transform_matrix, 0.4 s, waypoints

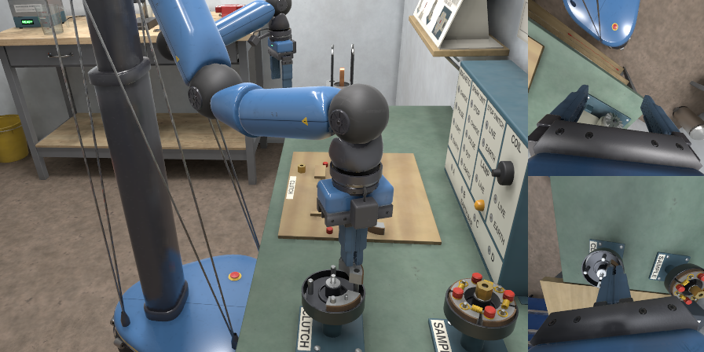R 462 -548 147, 0 0 -100, 94 33 0, 4. L 259 284 154, 0 0 -100, -44 90 0, 94. Base. Camera 438 -1113 593, -15 86 -48, 99 15 -5
right matrix: -0.331 0.944 0.001 0.462 0.944 0.331 0.001 -0.548 0.001 0.001 -1.000 0.147; gripper: 0.004
left matrix: -0.897 -0.442 0.000 0.259 -0.442 0.897 0.003 0.284 -0.002 0.003 -1.000 0.154; gripper: 0.094
base: 0.000 0.000 0.000

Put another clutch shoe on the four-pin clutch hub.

right matrix: -0.331 0.944 0.001 0.462 0.944 0.331 0.000 -0.548 0.000 0.001 -1.000 0.114; gripper: 0.000
